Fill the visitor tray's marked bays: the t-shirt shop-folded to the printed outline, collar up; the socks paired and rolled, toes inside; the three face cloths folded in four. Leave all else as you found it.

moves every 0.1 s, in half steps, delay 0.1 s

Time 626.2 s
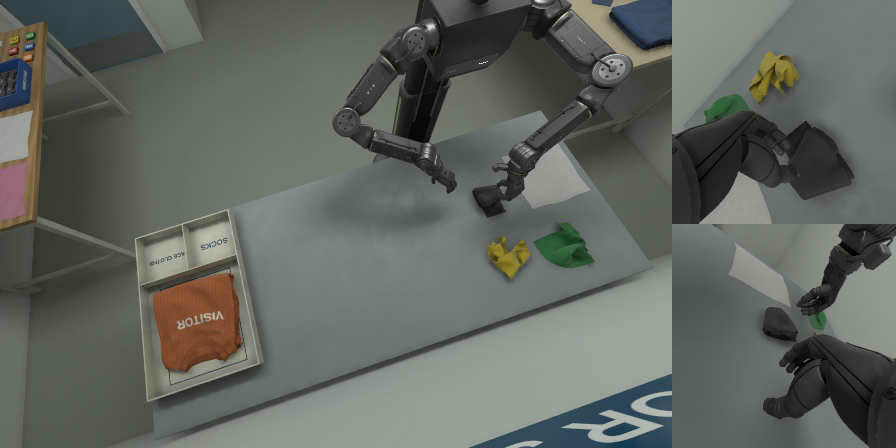C570 R588772389500600500596500471046t513511604i518569606m503568605r490569602l477571592e497710418 L641771379490594533468466588026t512480605i517441605m503441605r489441602l477439592e689683428

L494500519480512496500
L492500521478514496500
L492500523478514496500
L492502523478514496500
L492504523476514496500
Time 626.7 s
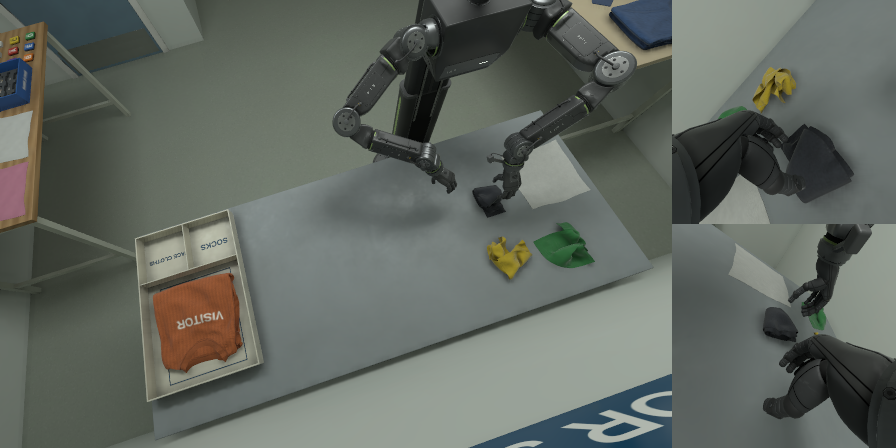C570 R588772389500600500596500471046t513511604i518569606m503568605r490569602l477571592e497710418 L640772382495598519476481595049t512491605i517430605m503429605r489430602l476427592e691682429

L492504523476516496500
L494506523476516496500
L494506523478516496500
L494506523478514496500
L494508523476514498500e520540522
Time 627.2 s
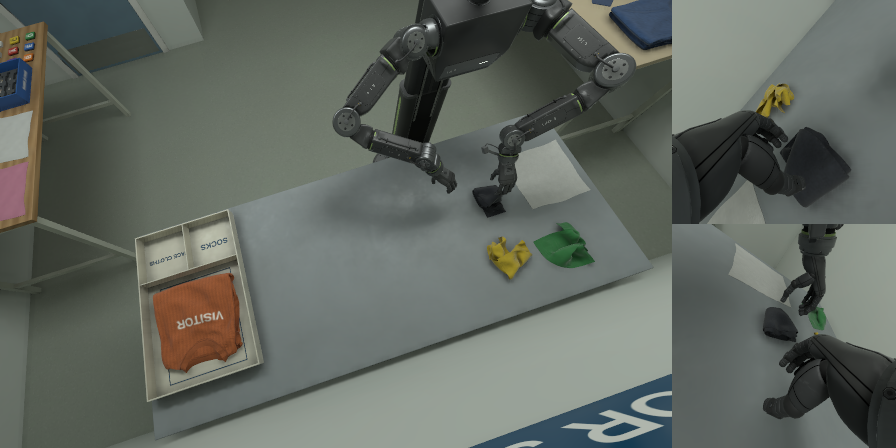C570 R588772389500600500596500471046t513511604i518569606m503568605r490569602l477571592e497710418 L638773386500600501488499599049t512491605i517430605m503429605r489429602l476427592e694686431

L496514524476514498500e523546526
L496518524476514500500
L498524524476512500500e517554528
L496528524474512501500e517562534
L498532522474512501500e516562537
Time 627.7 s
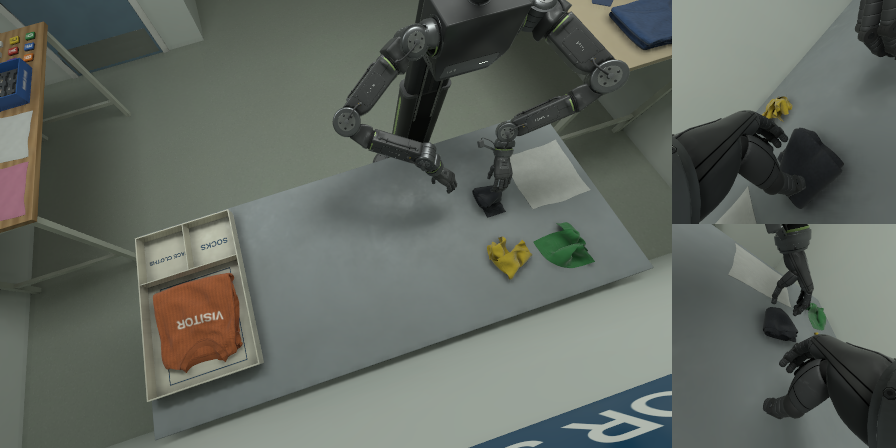C570 R588772389500600500596500471046t513511604i518569606m503568605r490569602l477571592e497710418 L637776390500599485497515599049t512491605i517430605m503429605r489429602l476427592e698695436

L498532518474512501500e512562539
L499536512478510500500e508560537
L499538508482506500500e499554530
L500538504486502499500
L500536502488500501500
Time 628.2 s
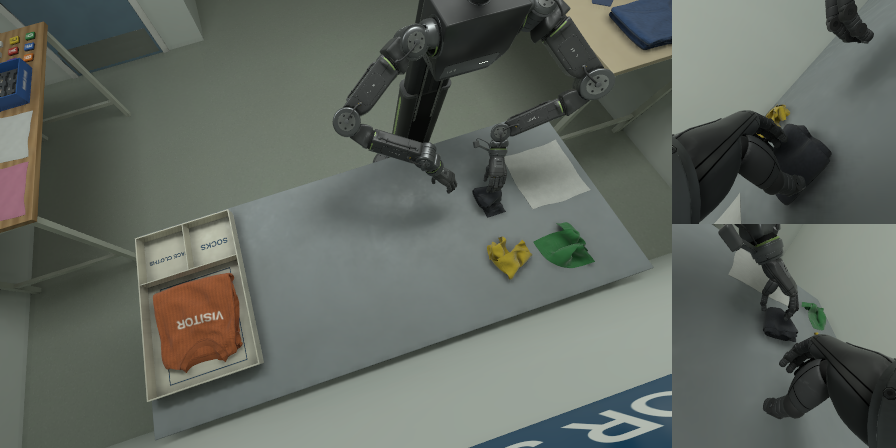C570 R588772389500600500596500471046t513511604i518569606m503568605r490569602l477571592e497711418 L637784392498594467505533594049t512491605i517430605m503429605r489429602l476427592e700708444

L500532500490500501500
L500526500492500501500
hold
L500506502
hold
